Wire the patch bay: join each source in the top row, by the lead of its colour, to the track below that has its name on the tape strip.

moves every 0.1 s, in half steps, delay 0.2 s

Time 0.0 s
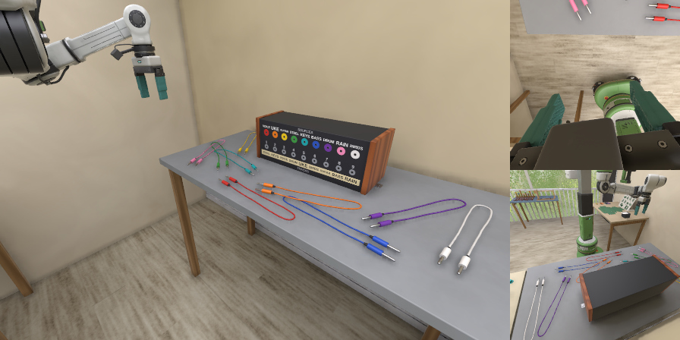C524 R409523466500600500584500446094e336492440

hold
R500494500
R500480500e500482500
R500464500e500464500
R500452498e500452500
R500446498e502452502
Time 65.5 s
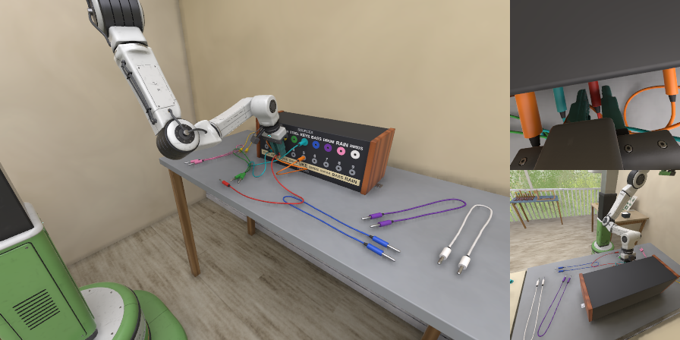C524 R523586483528591530572500431025e444542408

hold
R500498502e491508515
Re475524538
Re464534557
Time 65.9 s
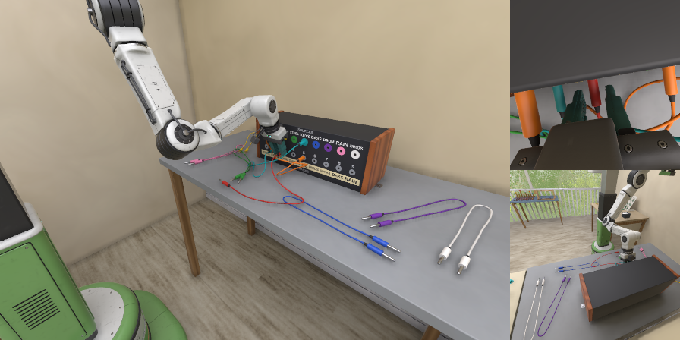C524 R524586483529591530572500431030e444542408

Re462532563
Re466526561
Re472522558
Re476518554
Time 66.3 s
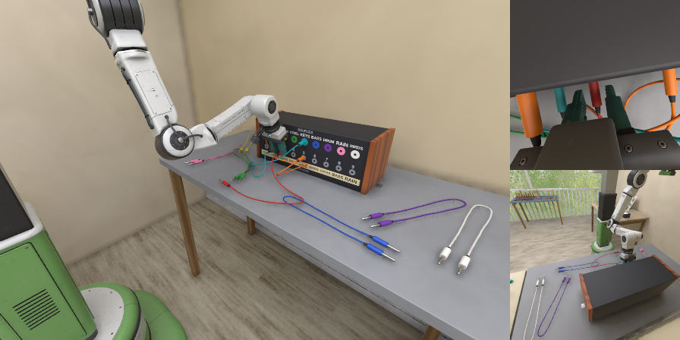C524 R524586483528591530572500431030e438548418

R500500500e480514550
Re483510543
Re487508537
Re488504533
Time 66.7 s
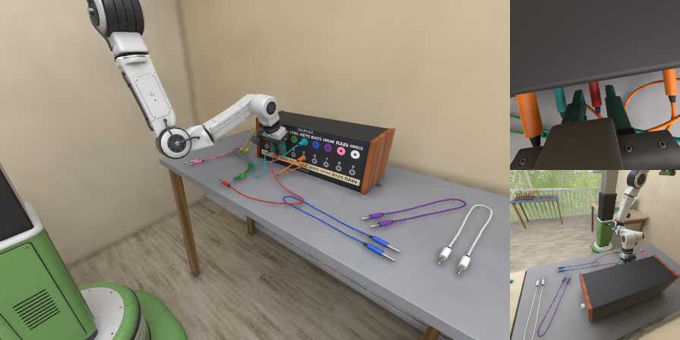C524 R524586483528591530572500431030e433552429

Re490504529
Re492502525
Re493502521
Re495502518
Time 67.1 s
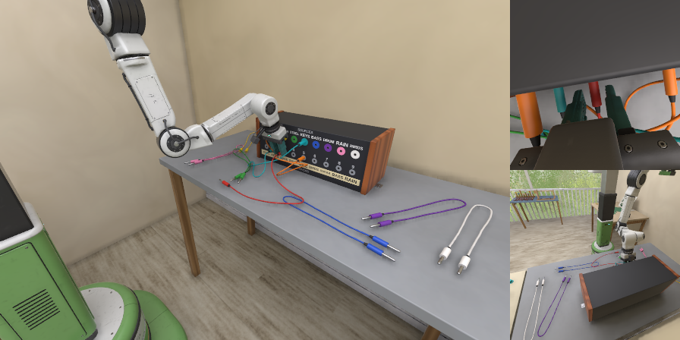C524 R523586483528591530572500431030e430553436

Re495502518
hold
Re495500516
hold
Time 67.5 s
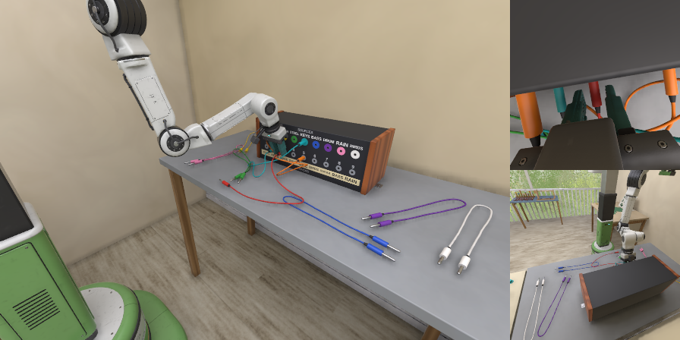C524 R523586483528591530572500431030e429553440

Re495500516
hold
Re497500514
hold
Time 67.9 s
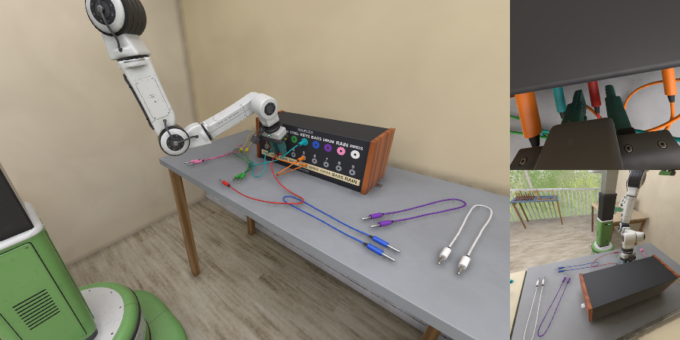C524 R524586483528591530572500431030e428553443

Re497500514
hold
Re497500514
hold
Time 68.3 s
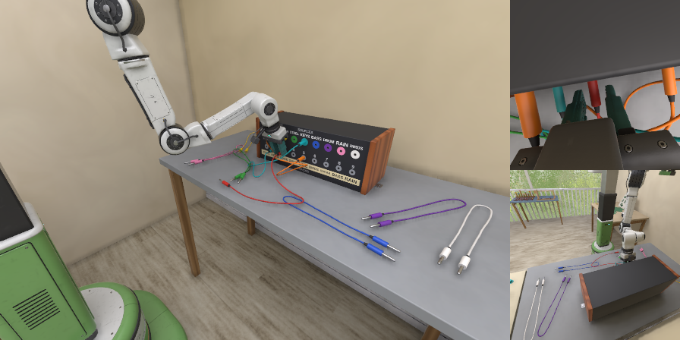C524 R524586483528591530572500431030e427553446

Re497500512
hold
Re497500514
hold
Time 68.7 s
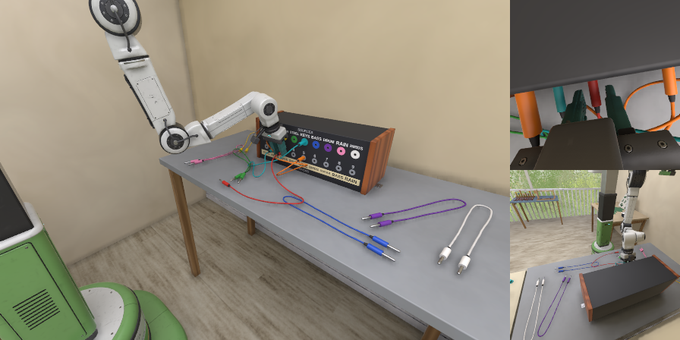C524 R524586483528591530572500431030e427553448

Re497498516
hold
R498498500e497498514
R497490492498504500500
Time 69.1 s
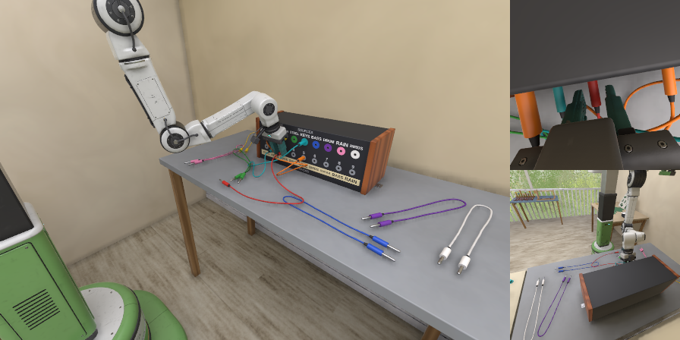C524 R524586483529591530572500431030e426553451

R495478486500510500500
R494468474500524500500
R491462465500540500500
R489462459500556500500
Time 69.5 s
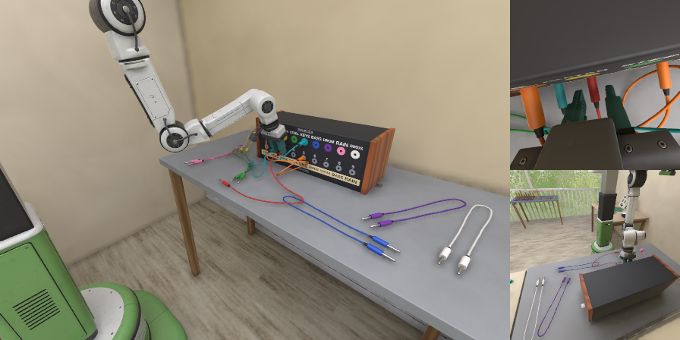C524 R523583481530591528569500427030e425553452

R489466455500568500500
R485472453500574500500
R480478451500576500500
R472482452500576500500
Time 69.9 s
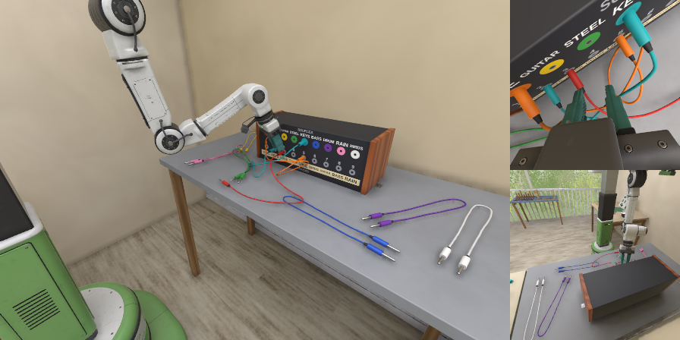C524 R521575472539591513532500405030e422554449

R465488454500578500500
R457492461500578500500
R452498467500578500500
R448502476500576500500
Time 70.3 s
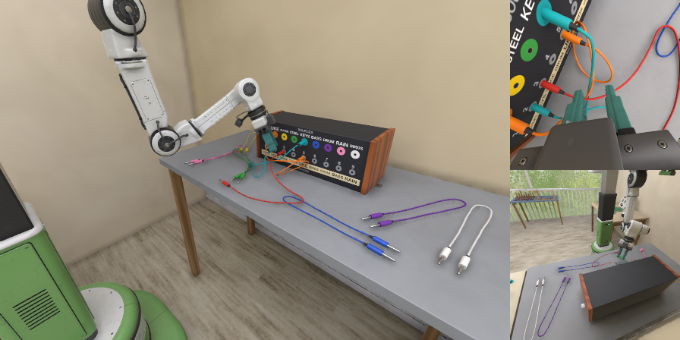C524 R514572462540591490477500403030e418555447

R453504485500566500500
R469502490500542500500
R486502497500520500500
R492502499500512500500
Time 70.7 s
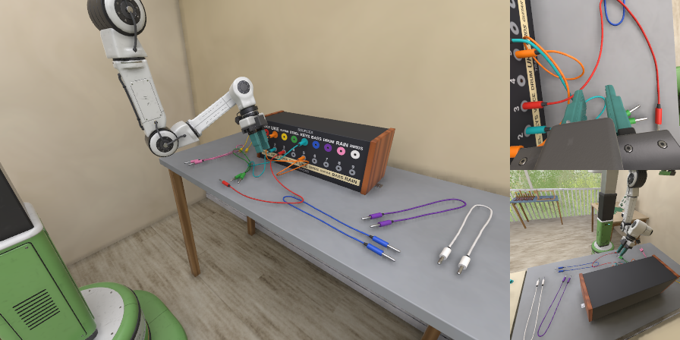C524 R504572458531591472433500426030e416555446

R494502500500510500500
R494500500500510500500
R492500501500510500500
R492502499500510500500
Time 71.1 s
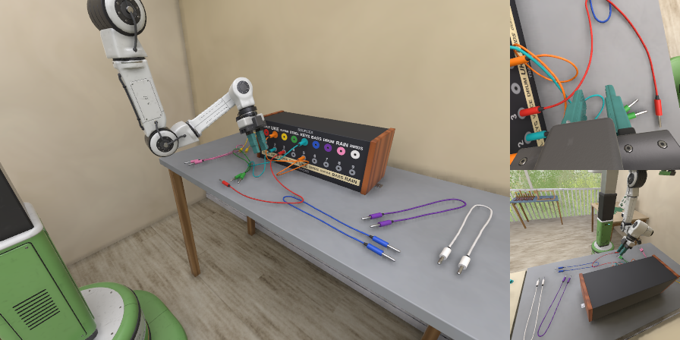C524 R502573457529591469426500432030e416555446

R492502499500508500500
R494502498500508500500
R492502499500510502500
R492502499500510502500
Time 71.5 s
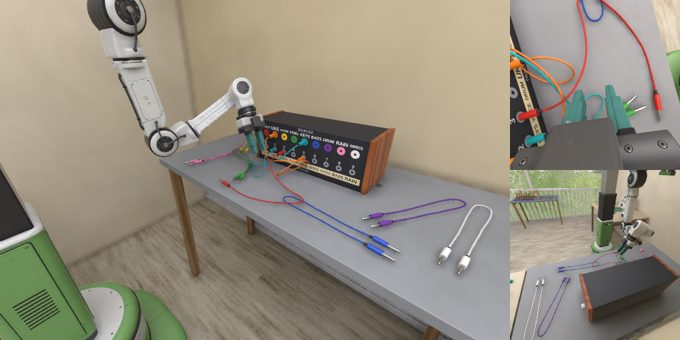C524 R501573457527591468422500437030e416555446

R492502501500510500500
R494500500500510500500
R494500498500510500500
R494502498500510500500
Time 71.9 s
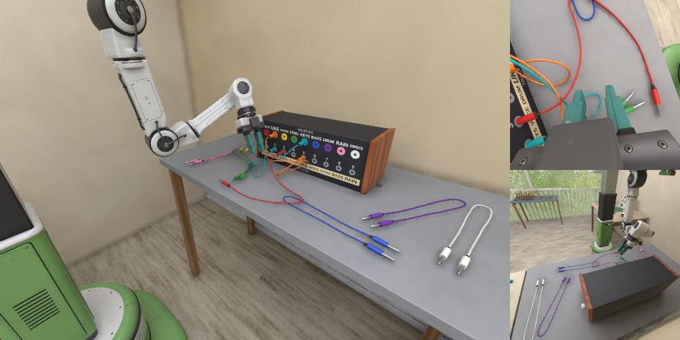C524 R499574457524591466418500443030e416555446

R494500500500510498500e497500510
R496498502500510498500
R492500503500510500500e492498527
R488504501500512500500e488498529
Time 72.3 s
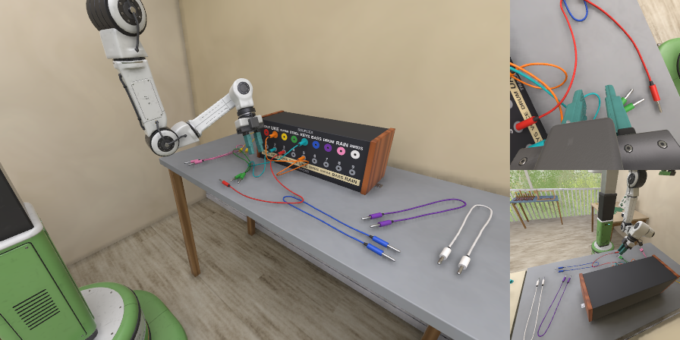C524 R498574457522591464414500449030e416555447

R484508501500514502500e484498527
R482508499498514502500e486498525
R486506499498512502500e487498521
R492504499500510500500e493498517
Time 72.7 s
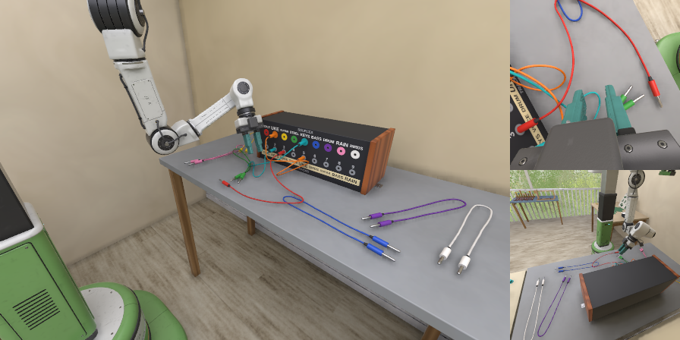C524 R497574457519591463411500455030e415555450

R494502500500510500500e493498517
R494502500500510500500e495498516
R494502500500508500500e495498514
R494502500500508500500e495498512
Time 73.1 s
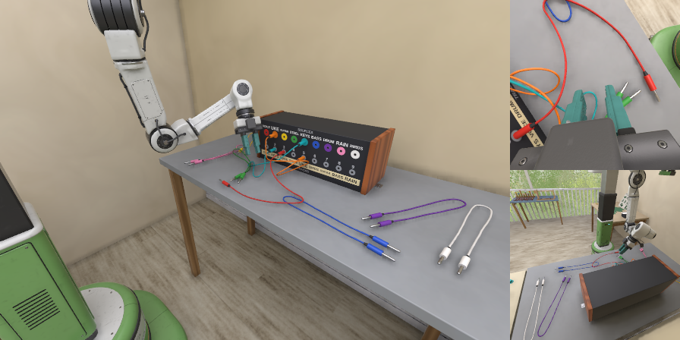C524 R495575457516591461408500462030e413554454

R492502503500508500500e495498512
R492502501500510500500
R492502501500510500500
R494502500500510500500
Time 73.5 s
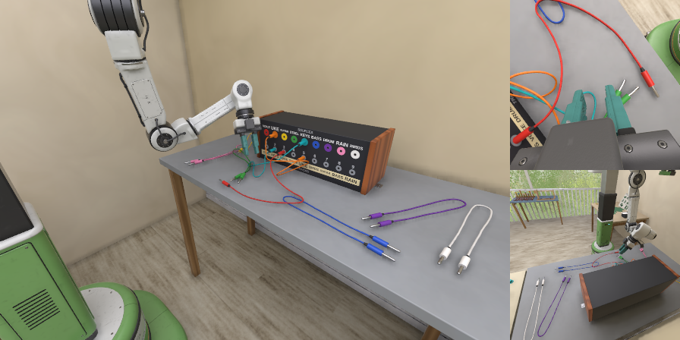C524 R494576458514591461406500467030e412554457

R492504503500514500500e494496525
R478516506500536500500e483482569
R465528513500558500500e476466612
R463534517498560500500e478456618
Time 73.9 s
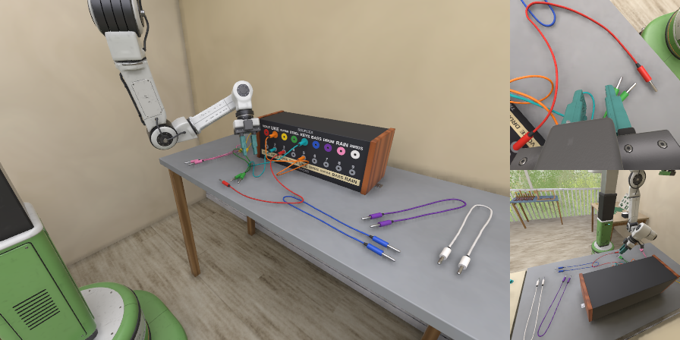C524 R492577458509591459403500478030e412553460

R471534514498552500500e489456599
R481530511500534500500e497468566
R488522507500518500500e499482536
R494510504500508500500e499492514
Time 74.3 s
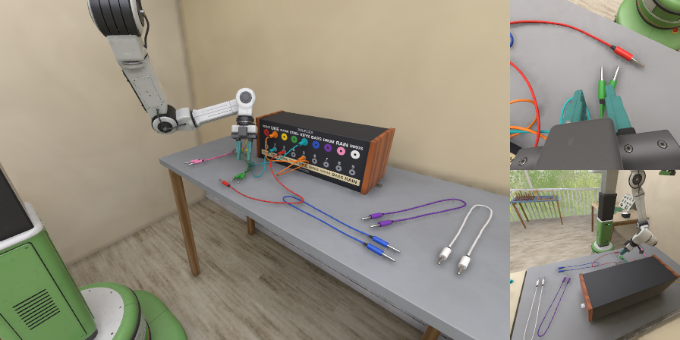C524 R485584461492591459402500518030e408545483

Re500496504
R500500500
hold
hold
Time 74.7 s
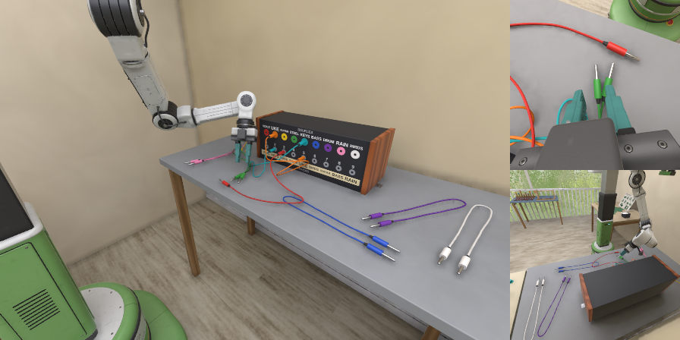C524 R484586462490591459403500523030e408543487

R499502490502502498492e498498504
R494508478508504497500e495494512
R489518465514508495500e495492514
R487528455518512495500e494496504
R489540457516510495500
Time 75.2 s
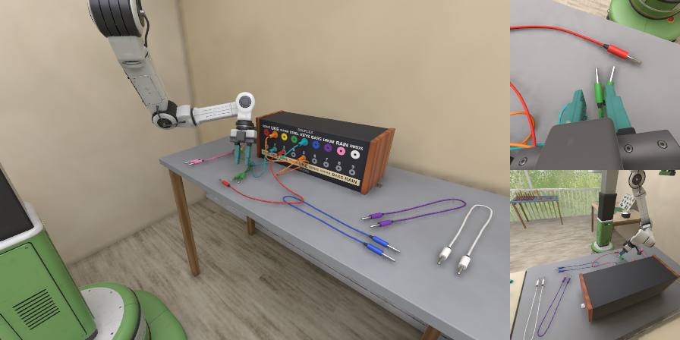C524 R484587460490592462403500524030e407542488

R492546467512508495500
R495544482506504498500
R498538494504502500500
R500526498
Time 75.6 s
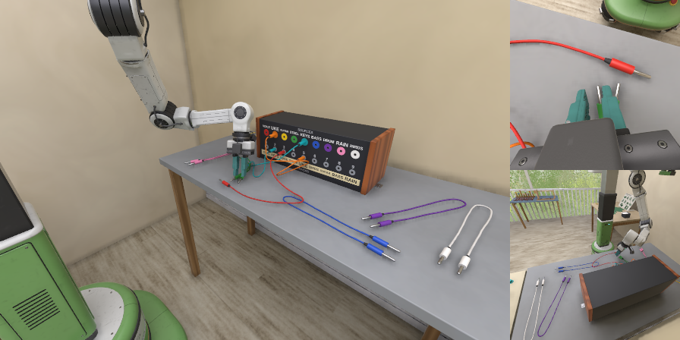C524 R481596451492596473405501532022e406542488

R500516498
R500506500
R500502502
R503500508
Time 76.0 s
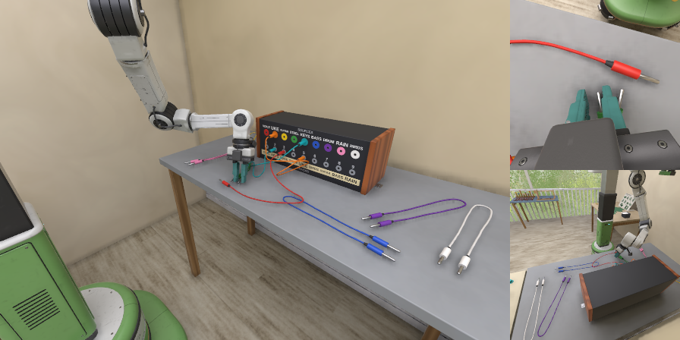C524 R481601450491596474405500532022e406543487

R505498514
hold
R500500504
R500500500
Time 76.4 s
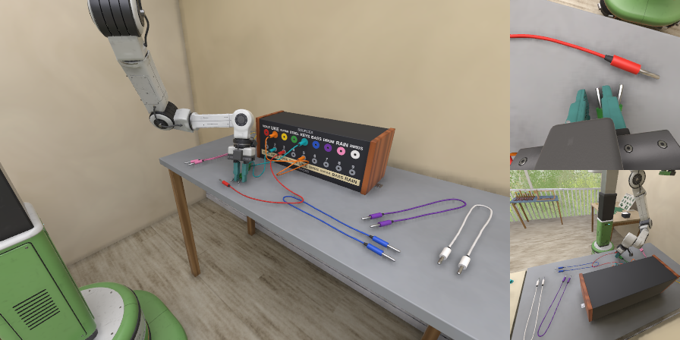C524 R482601452491596474405500532022e406543488

hold
hold
R500498500500500500530
hold
R500500500
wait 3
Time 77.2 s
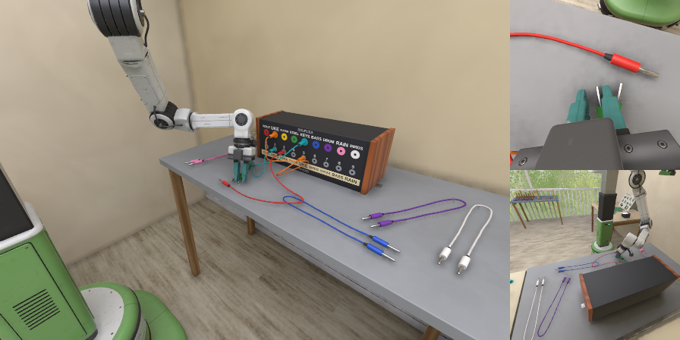C524 R482601452491596474405500532022e406543488

hold
hold
hold
hold
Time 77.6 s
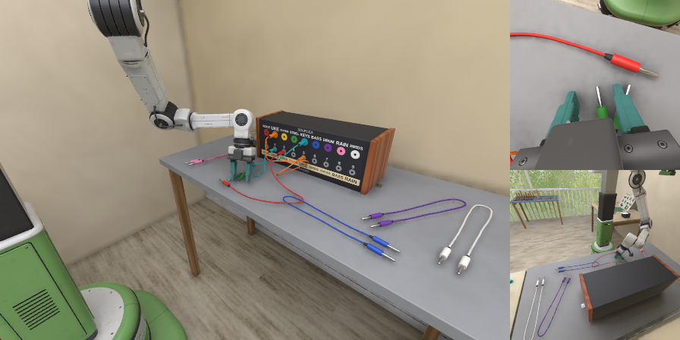C524 R482601452491596474405500532049e406543488

hold
hold
R496500500500500500470
R492500503
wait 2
R502498504
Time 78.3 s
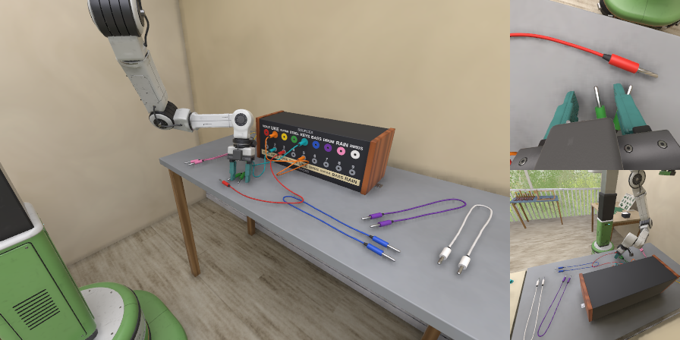C524 R481601453491596474405500532050e406542488

R505498512
R508500522
R508500527
R508500529
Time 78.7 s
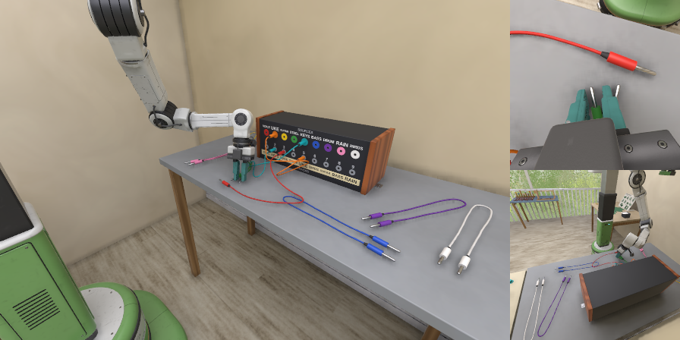C524 R481601453491596474405500532022e406542489

R508500526
R507498518
R505498510
hold
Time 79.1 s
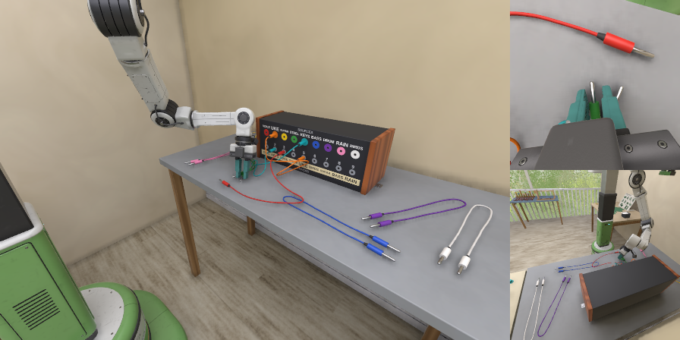C524 R483601459491596474405500532022e407541490

R500500502
hold
hold
hold
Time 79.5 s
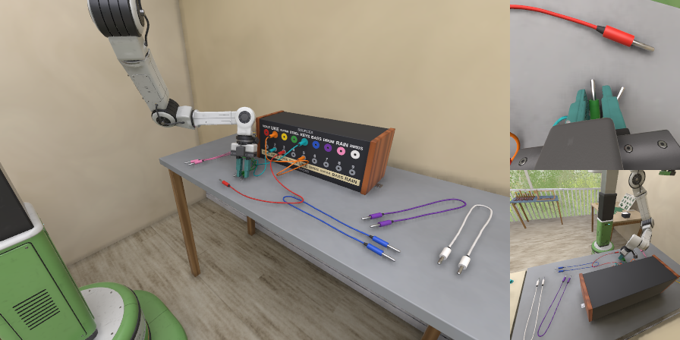C524 R484601461491596474405500532022e407541491

hold
R500490500
R500476500e498502500
R500456500
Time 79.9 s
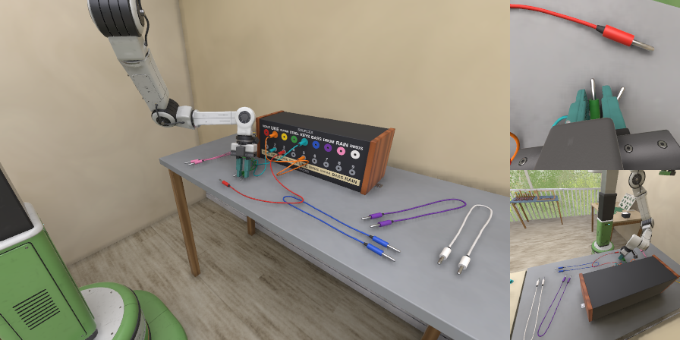C524 R484601461491596474405500532022e407541491

R500440498
R500430500e508484524
R500432498e511470539
R498448500e513468541
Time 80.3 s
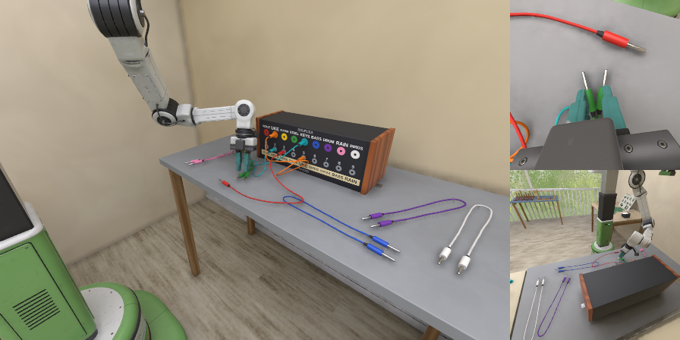C524 R484593461492596474405500532022e407540492

R500468500e508476531
R500486500e505488516
R500494498
hold
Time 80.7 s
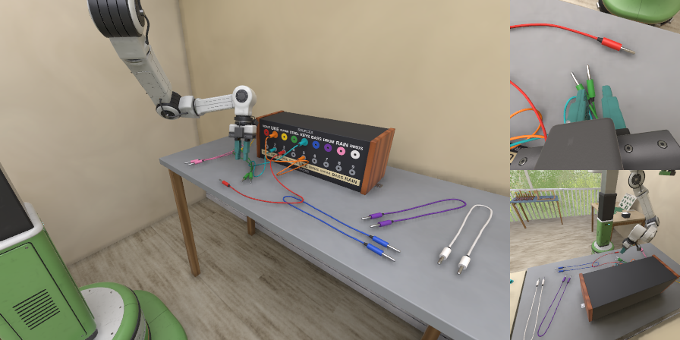C524 R484582461492596474405500532022e410534499

hold
hold
R500508494494502500500
R501518484490502503500
R500532474484504505500
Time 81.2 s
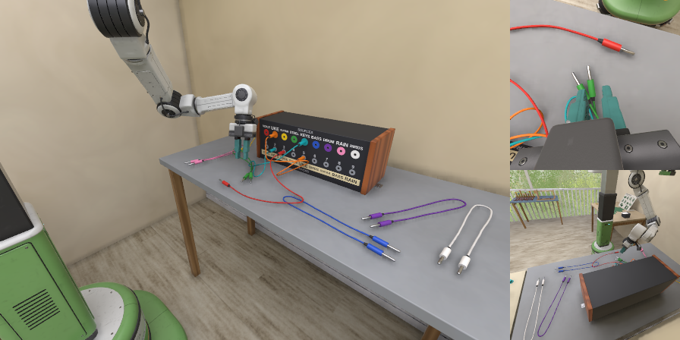C524 R484581461491596474405500532022e410534500

R502546468482506507500
R502558472484506505500
R501562480488504505500
R499554490
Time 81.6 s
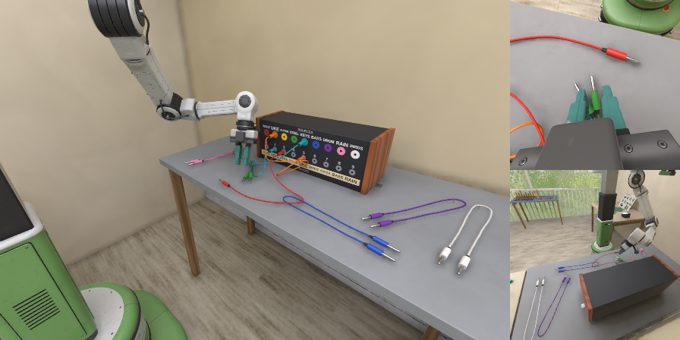C524 R484587456487593465406500535022e411537497

R500542496498500500500
R500528498
R500516500
hold
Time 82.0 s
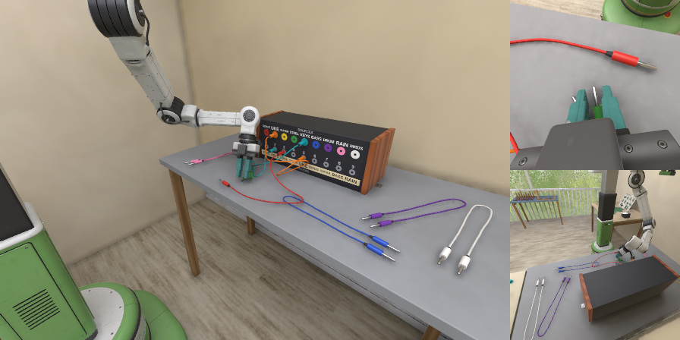C524 R484598453484590460407500537022e412539493

hold
hold
R500500500500500500530
hold
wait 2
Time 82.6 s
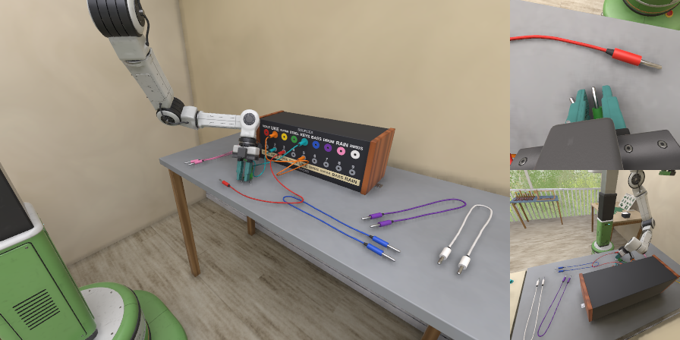C524 R484601453485590460407500537022e412540492

hold
hold
hold
hold
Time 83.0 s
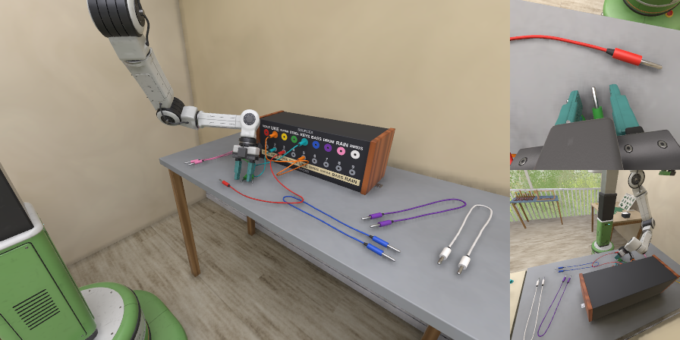C524 R484601453485590460407500537045e412540492

hold
hold
hold
R500500498500500500471
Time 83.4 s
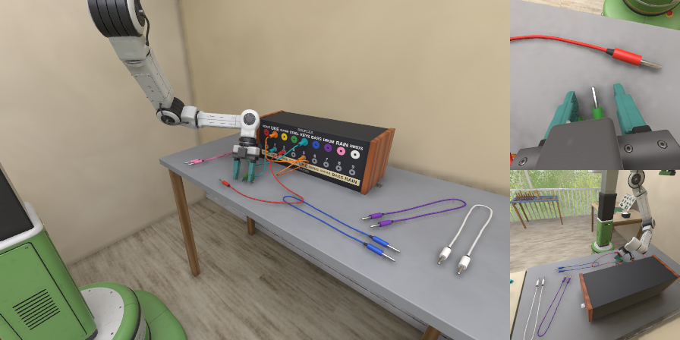C524 R484601453485590460407500537051e412540492

hold
hold
hold
R500500504
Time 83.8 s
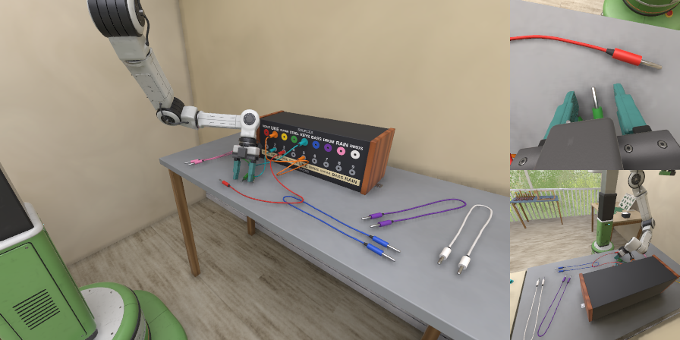C524 R484601453485590460407500537052e412540492

R505500512
R510500521
R512500527
R510500529
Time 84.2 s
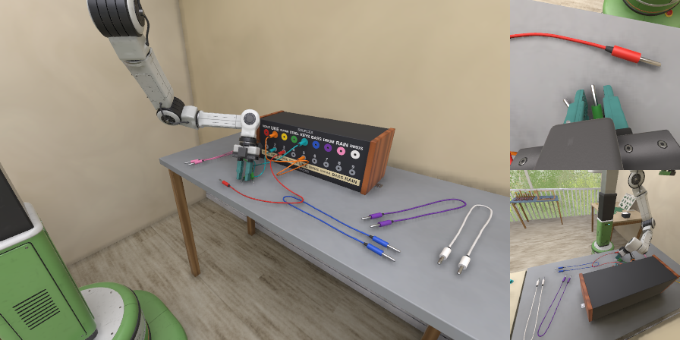C524 R484601454485590460407500537022e412539493

R510500525
R507500518
R505500510
hold
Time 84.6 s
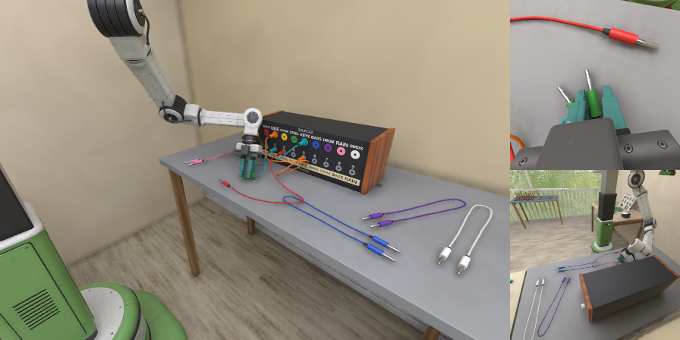C524 R487601460485590460407500536022e414538494

R500500502
hold
hold
R498488502
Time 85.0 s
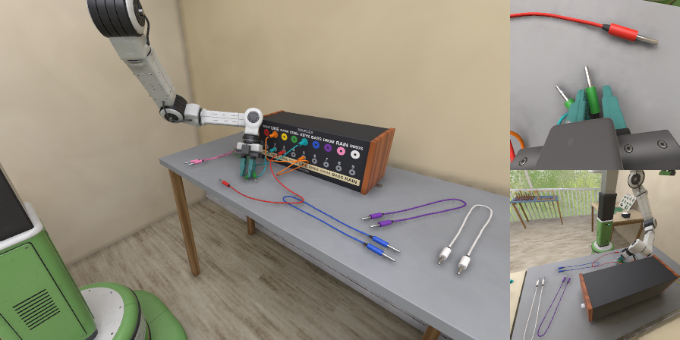C524 R487601461485590460407500536022e414538495

R498476502
R496454502
R496438502
R498430502
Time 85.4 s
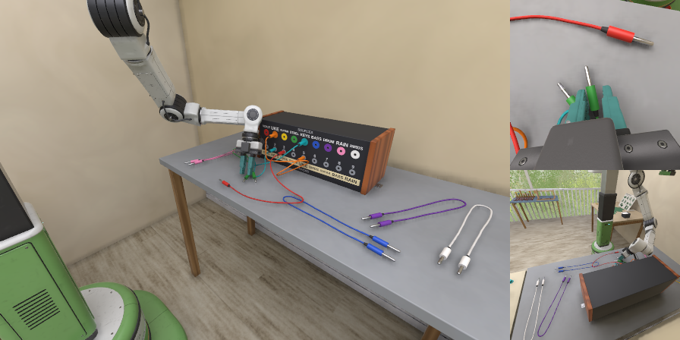C524 R487599461485590460407500536022e414537496

R500434500
R502450496
R504468494e509486517
R504484494e509488515
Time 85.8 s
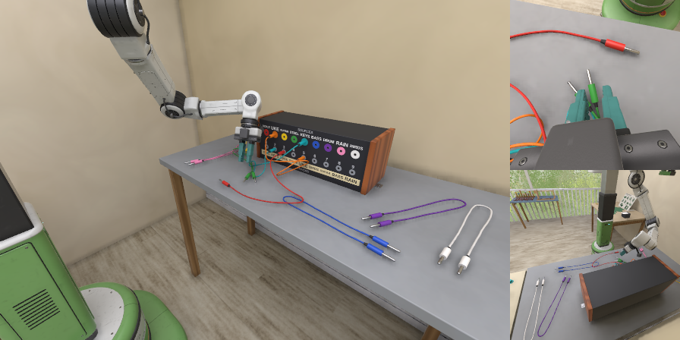C524 R486584462485591460407500536022e414535499

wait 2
R500500500
hold
R500502498
R499508492500498500500
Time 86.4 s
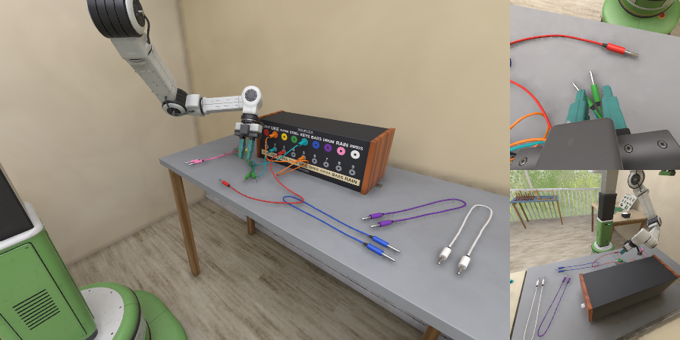C524 R487581461485590460407500537022e415533502

R497516484500496500500
R496524476500494500500
R496532472
R496540474502496500500
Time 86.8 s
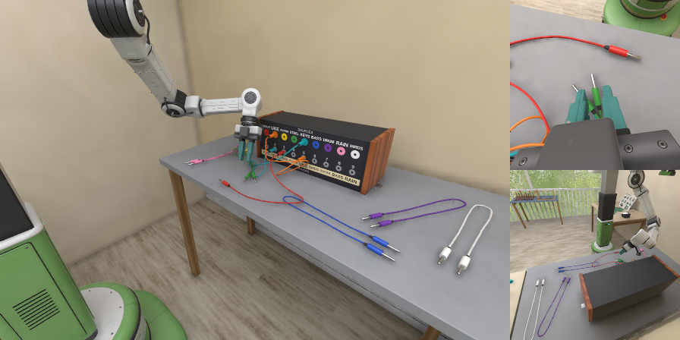C524 R486583458485590460406500535022e415534500

R497544480502496500500
R497546488500496500500
R500544494
R500542498
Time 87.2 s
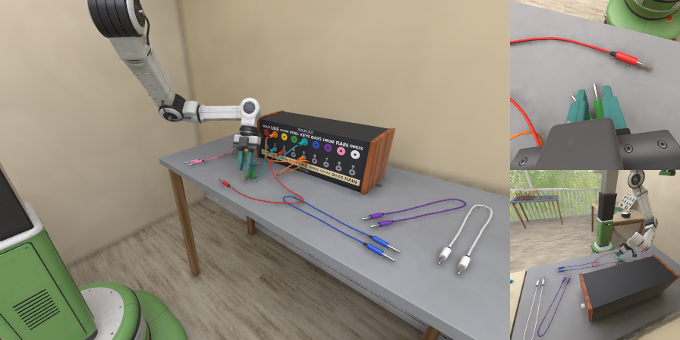C524 R486592454487591460405500532022e413537496

R500532498
R500522498
R500512500
hold
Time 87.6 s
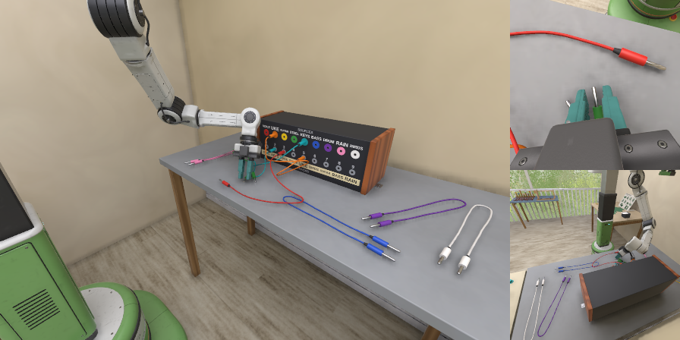C524 R486600453487590459405500531022e413539494

hold
hold
R500500500500500500529
hold
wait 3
